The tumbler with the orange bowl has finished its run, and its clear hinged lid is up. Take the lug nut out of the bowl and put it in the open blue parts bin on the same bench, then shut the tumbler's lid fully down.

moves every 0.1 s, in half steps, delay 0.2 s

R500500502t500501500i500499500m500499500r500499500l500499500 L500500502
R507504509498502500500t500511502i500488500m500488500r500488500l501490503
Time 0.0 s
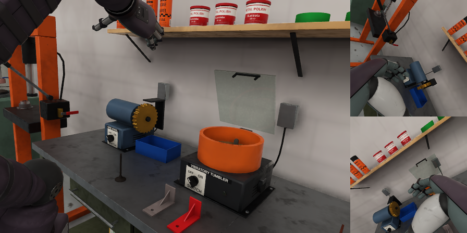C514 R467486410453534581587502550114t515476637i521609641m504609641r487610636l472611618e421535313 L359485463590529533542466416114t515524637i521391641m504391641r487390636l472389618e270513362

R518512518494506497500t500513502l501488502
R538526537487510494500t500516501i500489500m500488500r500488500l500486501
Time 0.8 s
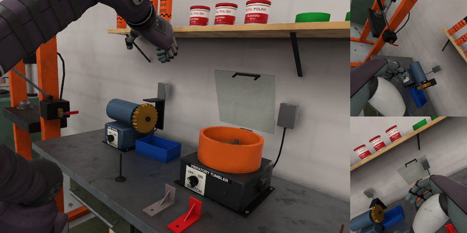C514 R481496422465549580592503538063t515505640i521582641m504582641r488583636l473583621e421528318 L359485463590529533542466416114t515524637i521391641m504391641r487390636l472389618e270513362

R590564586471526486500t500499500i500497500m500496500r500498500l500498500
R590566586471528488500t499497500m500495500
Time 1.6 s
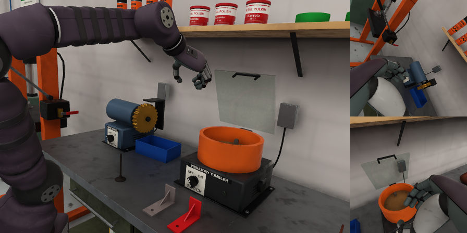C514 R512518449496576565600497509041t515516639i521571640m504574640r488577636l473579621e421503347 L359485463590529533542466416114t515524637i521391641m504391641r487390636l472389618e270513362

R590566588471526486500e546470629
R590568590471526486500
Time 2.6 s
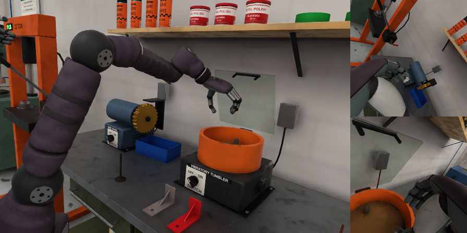C514 R552547483527593524595478478052t515509639i521576640m504575640r488577636l473579621e451500397 L359485463590529533542466416114t515524637i521391641m504391641r487390636l472389618e270513362

R565578577487512492500
R550572565493508495500
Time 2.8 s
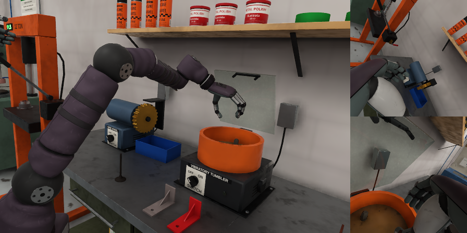C514 R559553490531593516593473474052t515509639i521576640m504575640r488577636l473579621e461506406 L359485463590529533542466416114t515524637i521391641m504391641r487390636l472389618e270513362

R536560549497504496500
R522540531
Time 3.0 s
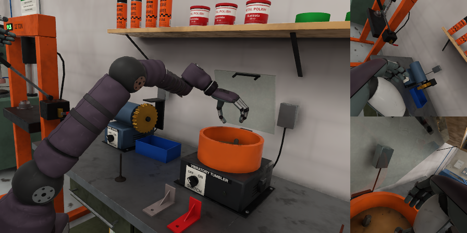C514 R565560496533594512591471472052t515509639i521576640m504575640r488577636l473579621e469513414 L359485463590529533542466416114t515524637i521391641m504391641r487390636l472389618e270513362

R510520515
hold
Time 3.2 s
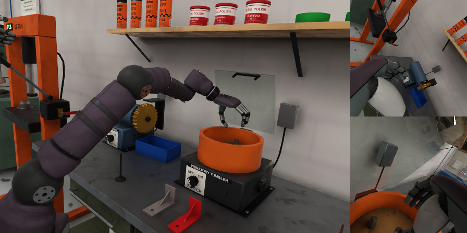C514 R568565500534593510591470471052t515509639i521576640m504575640r488577636l473579621e472519420 L359485463590529533542466416114t515524637i521391641m504391641r487390636l472389618e270513362

hold
hold
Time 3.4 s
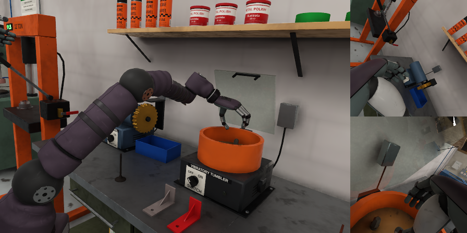C514 R569566501535593510591469471052t515509639i521576640m504575640r488577636l473579621e474521422 L359485463590529533542466416114t515524637i521391641m504391641r487390636l472389618e270513362

hold
hold
R497494496
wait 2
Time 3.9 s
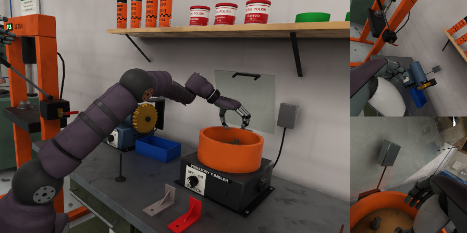C514 R569567502535593510591469471052t515509639i521576640m504575640r488577636l473579621e474521423 L359485463590529533542466416114t515524637i521391641m504391641r487390636l472389618e270513362

hold
hold
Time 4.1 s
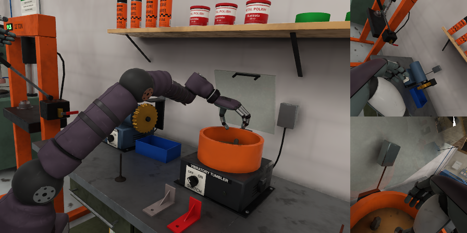C514 R569566501535593510591469471052t515509639i521576640m504575640r488577636l473579621e474521422 L359485463590529533542466416114t515524637i521391641m504391641r487390636l472389618e270513362

R503510506t500504500i500496500m500495500r500495500l500495500
R510526515
R518550531i500496500m500495500r500495500l500495500
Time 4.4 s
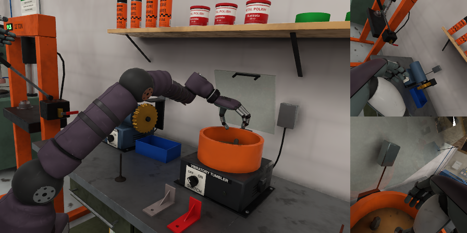C514 R569566501535593510591469471052t515509639i521576640m504575640r488577636l473579621e474521422 L359485463590529533542466416114t515524637i521391641m504391641r487390636l472389618e270513362

R523566541t500502500i500496500m500496500r500496500l500496500
R525574545i500496500
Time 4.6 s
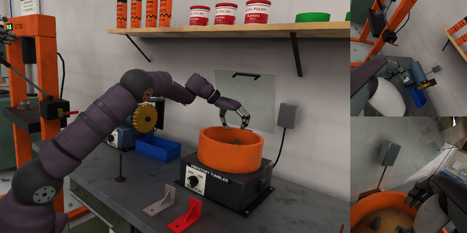C514 R569568502535593510591469471045t515511639i521572640m504571640r488573636l473575621e474522423 L359485463590529533542466416114t515524637i521391641m504391641r487390636l472389618e270513362

R523576541t500502500m500499500r500498500
R516564530t500502500i500499500m500499500
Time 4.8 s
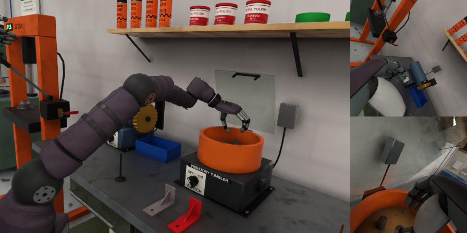C514 R571571504535593510591469471043t515512639i521571640m504569640r488571636l473573621e476526427 L359485463590529533542466416114t515524637i521391641m504391641r487390636l472389618e270513362

R512550518t501509499i500496499m500497499
R505528509t500503500i500499500m500499500
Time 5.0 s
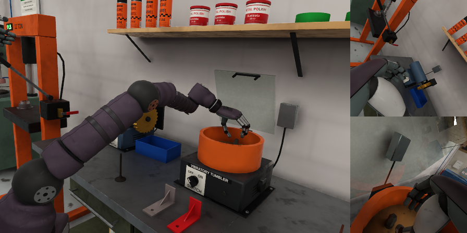C514 R573580509535593510591469471039t515513639i521568640m504567640r488569636l473571621e478531431 L359485463590529533542466416114t515524637i521391641m504391641r487390636l472389618e270513362

Rt500500501m500501500
R498502500t500497501i500502501
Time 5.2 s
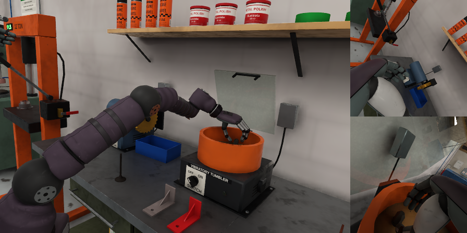C514 R575585511535593510591469471035t515517639i521567640m504566640r488568636l473571621e479534433 L359485463590529533542466416114t515524637i521391641m504391641r487390636l472389618e270513362

Rt500499500
hold
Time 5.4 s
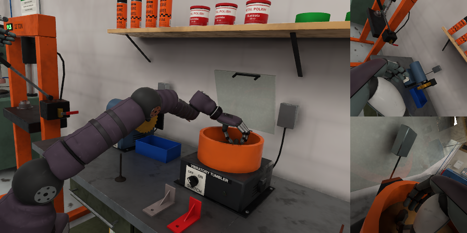C514 R575586512535593510591469471034t515518639i521566640m504566640r488568636l473571621e479535434 L359485463590529533542466416114t515524637i521391641m504391641r487390636l472389618e270513362

hold
R498498498t500505500i500495500m500496500r500495500l500495500
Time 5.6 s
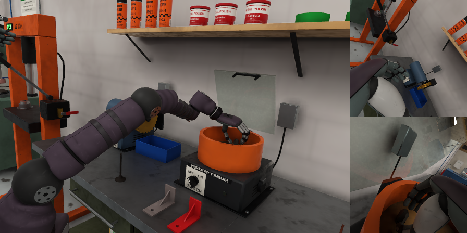C514 R575587512535593510591469471036t515517640i521567641m504567640r488568636l473571621e479535434 L359485463590529533542466416114t515524637i521391641m504391641r487390636l472389618e270513362

R498500500
R498502500t500505500i500495500m500496500r500495500l500495500
R498502500t500504500i500495500m500496500r500495500l500495500
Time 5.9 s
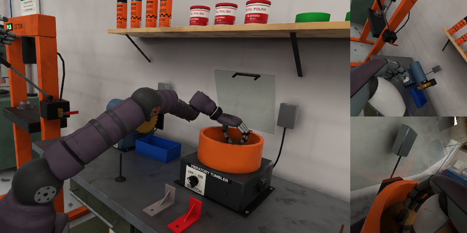C514 R575587512535593510591469471033t515518640i521566641m504566640r488567636l473570621e479535434 L359485463590529533542466416114t515524637i521391641m504391641r487390636l472389618e270513362

R498502500t500504500i500495500m500496500r500495500l500495500
R496502500t500504500i500494500m500496500r500495500l500495500
